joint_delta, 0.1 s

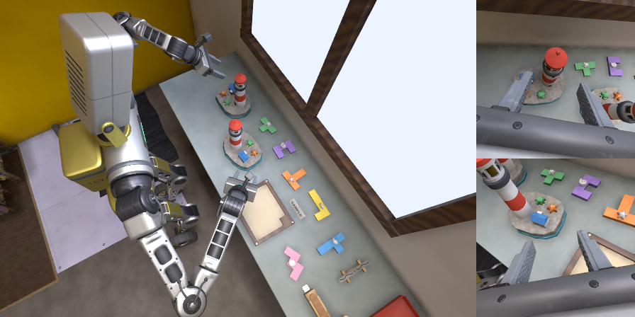R joints 19 70 -35 130 -111 43 -4, 398 -170 188, 45 59 -67, 79 -62 0, 60. L joints 63 75 -55 136 -124 76 56, 441 263 302, 68 -5 -73, -7 -100 0, 64. Torso joints 438. Base. Camera 253 -471 1175, 13 36 -92, 94 -34 0

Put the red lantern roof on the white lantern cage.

R500499500500500501500500 L509520514525526510505500 B500500500
